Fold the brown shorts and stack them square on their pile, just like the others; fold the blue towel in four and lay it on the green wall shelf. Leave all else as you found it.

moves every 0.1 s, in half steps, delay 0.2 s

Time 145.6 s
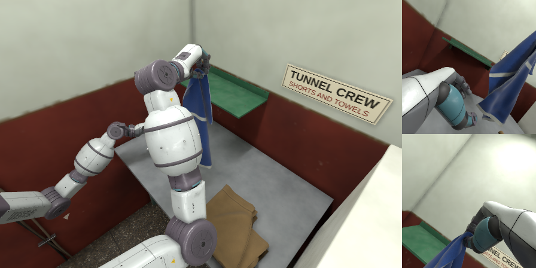C542 R499581423540571558540430559000t521546654i528568656m506565654e493651307 L458679441583539460451517415049t521477653i530407654m506407654e327723373

L520510511478504489500
L519510509479504491500
L516508509481504491500
L515506507484502491500
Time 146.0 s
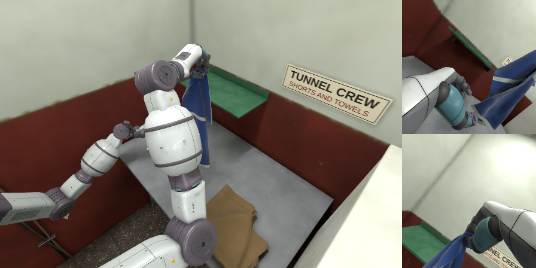C542 R499581423540571558540430559000t521546654i528568656m506565654e493651307 L462681443584522450448507415049t521477653i530407654m506407654e333723372

hold
L503500500497500500500
hold
hold
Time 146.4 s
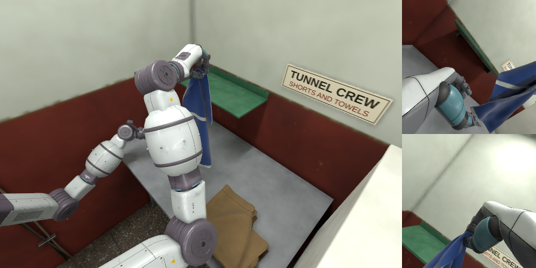C542 R500581423540571558540430559000t521546654i528568656m506565654e493651307 L465682444584512447446500416049t521477653i530407654m506407654e337723371

L500502500
hold
hold
hold
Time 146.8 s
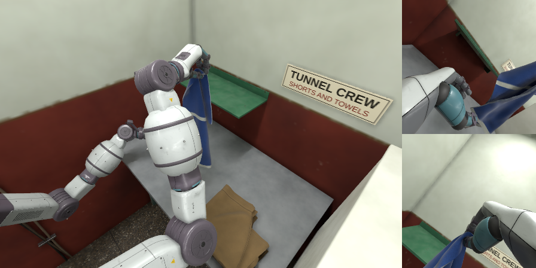C542 R499581423540571558540429559000t521546654i528568656m506565654e493651307 L465682444584512447446500416049t521477653i530407654m506407654e337723371

hold
hold
hold
hold
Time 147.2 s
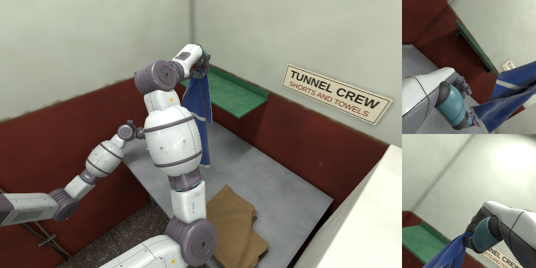C542 R499581423540571558540430559000t521546654i528568656m506565654e493651307 L465682444584512447446500416049t521477653i530407654m506407654e337723371

hold
hold
hold
hold
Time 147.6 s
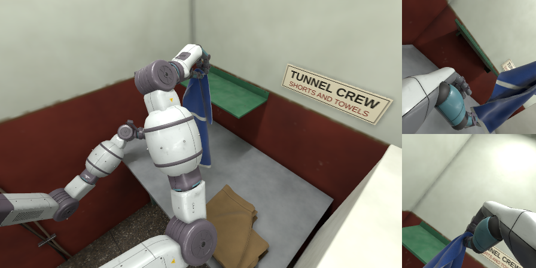C542 R499581423540571558540430559000t521546654i528568656m506565654e493651307 L465682444584512447446500416049t521477653i530407654m506407654e337723371

hold
hold
hold
hold
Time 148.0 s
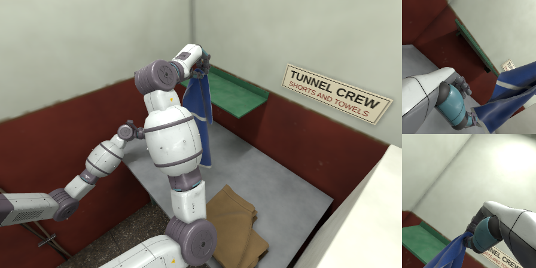C542 R499581423540571558540430559000t521546654i528568656m506565654e493651307 L465682444584512447446500416049t521477653i530407654m506407654e337723371

hold
hold
hold
hold
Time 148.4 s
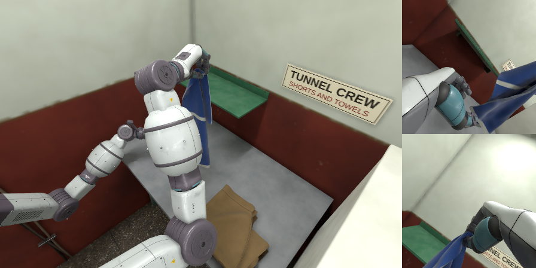C542 R499581423540571558540430559000t521546654i528568656m506565654e493651307 L465682444584512447446500416049t521477653i530407654m506407654e337723371

hold
hold
hold
hold
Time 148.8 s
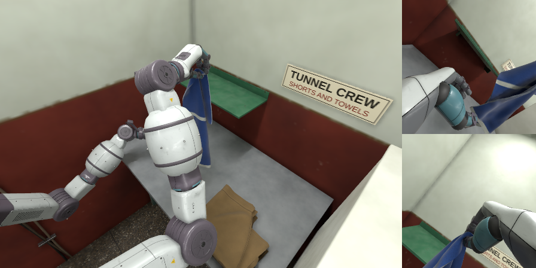C542 R499581423540571558540430559000t521546654i528568656m506565654e493651307 L465682444584512447446500416049t521477653i530407654m506407654e337723371

hold
hold
hold
hold
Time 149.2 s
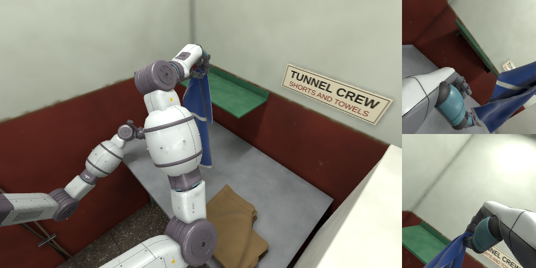C542 R499581423540571558540430559000t521546654i528568656m506565654e493651307 L465682444584512447446500416049t521477653i530407654m506407654e337723371

hold
hold
hold
hold
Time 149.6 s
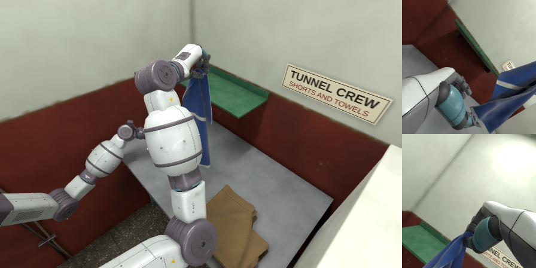C542 R499581423540571558540430559000t521546654i528568656m506565654e493651307 L465682444584512447446500416049t521477653i530407654m506407654e337723371

hold
hold
hold
hold
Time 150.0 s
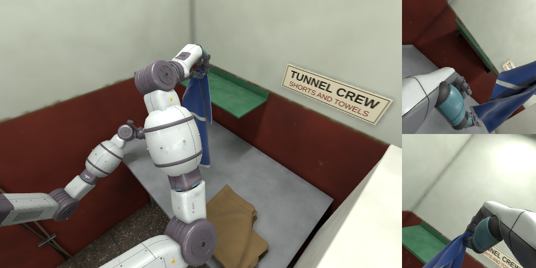C542 R499581423540571558540430559000t521546654i528568656m506565654e493651307 L465682444584512447446500416049t521477653i530407654m506407654e337723371

hold
hold
hold
hold
